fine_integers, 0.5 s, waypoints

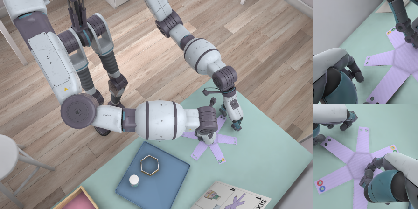R 688 69 857, -56 -2 -83, 80 23 -55, 0, tips 44 96 117, 40 136 149, 7 50 80. L 757 258 811, 9 11 -99, -97 22 -6, 29, tips 23 -24 133, 25 -92 135, 9 -54 93. Base. Camera 853 -400 1932, -31 35 -88, 68 73 6
68806,6854,85652,-16281,-20724,5215,0,4416,9560,11715,3986,13594,14934,736,5023,8011,75671,25831,81058,-18775,23422,458,2913,2272,-2369,13327,2475,-9234,13520,851,-5409,9289,0,0,0

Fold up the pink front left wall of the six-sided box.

68529,6894,85171,-16066,-20627,5509,0,4457,9658,11697,4191,13693,14908,736,5024,8002,75765,25321,82013,-18833,23273,492,2849,2721,-2465,13230,2431,-9242,13527,853,-5422,9274,1,-6,-2
